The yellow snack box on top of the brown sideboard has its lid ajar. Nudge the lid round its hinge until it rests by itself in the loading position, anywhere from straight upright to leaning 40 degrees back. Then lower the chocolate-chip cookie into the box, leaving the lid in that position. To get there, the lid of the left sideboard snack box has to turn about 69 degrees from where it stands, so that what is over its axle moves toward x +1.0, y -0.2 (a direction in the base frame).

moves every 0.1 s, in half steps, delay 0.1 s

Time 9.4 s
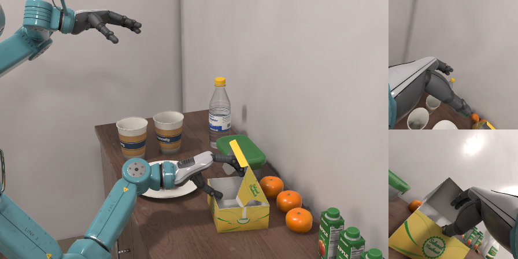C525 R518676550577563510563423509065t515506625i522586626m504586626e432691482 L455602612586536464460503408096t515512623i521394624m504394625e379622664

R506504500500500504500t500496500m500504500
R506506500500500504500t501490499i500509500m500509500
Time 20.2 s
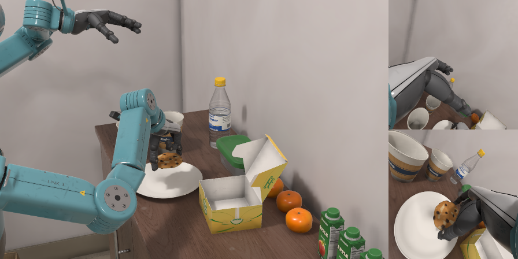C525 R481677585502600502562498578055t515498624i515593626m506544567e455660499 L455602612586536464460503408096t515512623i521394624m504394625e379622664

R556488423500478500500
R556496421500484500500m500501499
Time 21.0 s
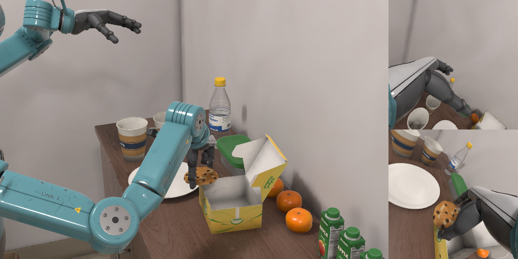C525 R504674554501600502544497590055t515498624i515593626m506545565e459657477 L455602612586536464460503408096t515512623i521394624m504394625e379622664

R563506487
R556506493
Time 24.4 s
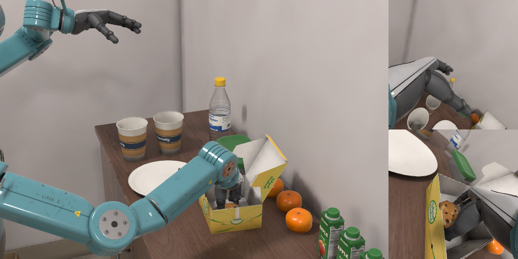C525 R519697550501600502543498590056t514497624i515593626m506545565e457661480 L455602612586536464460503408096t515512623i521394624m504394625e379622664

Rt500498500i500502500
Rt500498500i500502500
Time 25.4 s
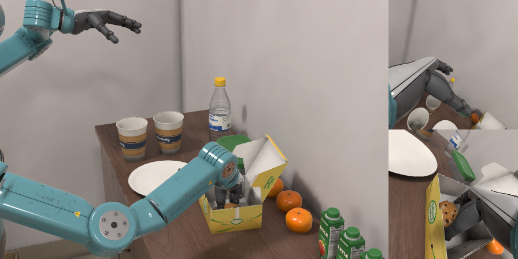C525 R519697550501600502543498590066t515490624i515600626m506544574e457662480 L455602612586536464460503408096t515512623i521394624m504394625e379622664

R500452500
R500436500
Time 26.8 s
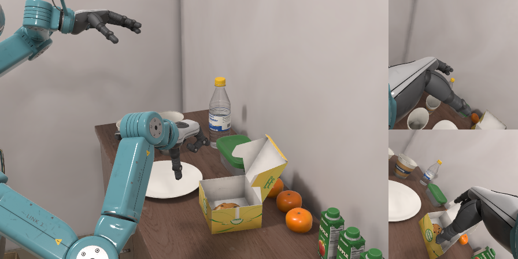C525 R496657545526592530559460570067t515491624i515603625m506544574e452666460 L455602612586536464460503408096t515512623i521394624m504394625e379622664

R492496499
hold
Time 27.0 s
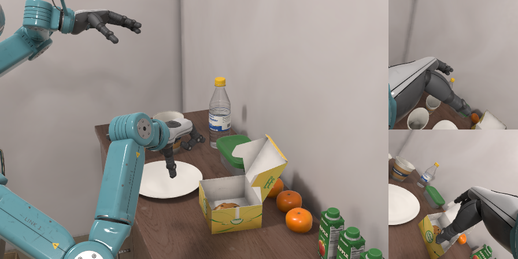C525 R494656545529590532560457567067t515491624i515603625m506544574e450668458 L455602612586536464460503408096t515512623i521394624m504394625e379622664

hold
hold
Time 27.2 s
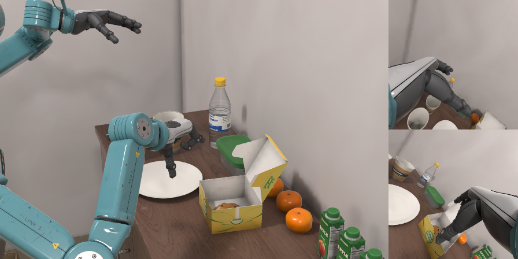C525 R494656545529590532560457567067t515491624i515603625m506544574e450668458 L455602612586536464460503408096t515512623i521394624m504394625e379622664

hold
R500500500
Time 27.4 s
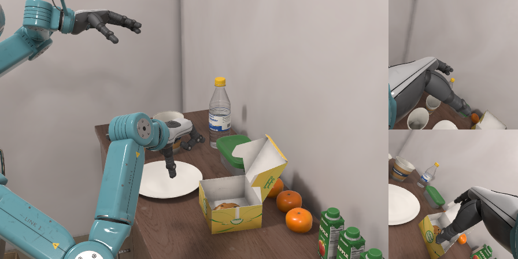C525 R494656545529590532560457567067t515491624i515603625m506544574e450668458 L455602612586536464460503408096t515512623i521394624m504394625e379622664

hold
hold
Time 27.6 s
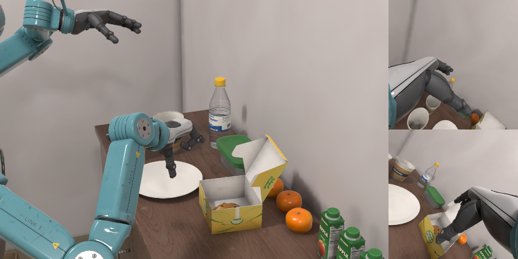C525 R494656545529590532560457567067t515491624i515603625m506544574e450668458 L455602612586536464460503408096t515512623i521394624m504394625e379622664

hold
hold
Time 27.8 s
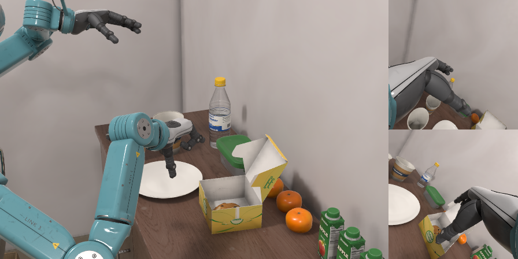C525 R494656545529590532560457567067t515491624i515603625m506544574e450668458 L455602612586536464460503408096t515512623i521394624m504394625e379622664

done
